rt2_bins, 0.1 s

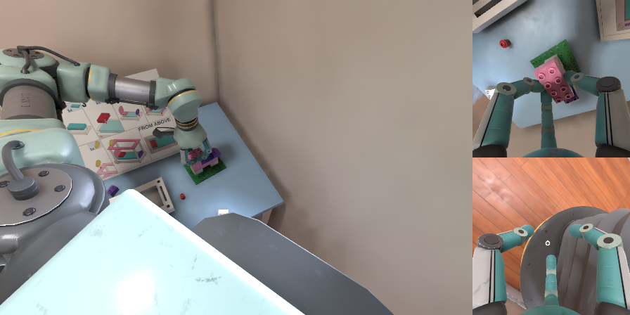R -93 -236 426, -54 12 -84, 23 97 -1, 60, tips 0 -38 147, 33 19 147, -33 19 147. L 361 393 878, -2 2 -100, 38 93 1, 25, tips 0 29 145, 8 -14 141, -8 -14 141. Base. Head 34 54. Camera 83 43 1458, 49 33 -81, 56 -83 0

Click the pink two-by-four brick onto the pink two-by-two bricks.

0 128 128 128 128 128 128 147 128 128 128 128 128 128 128 128 128 128 128 128 128 128 128 202 128 130 128 129 127 128 127 127 128 128 128 128 128 128
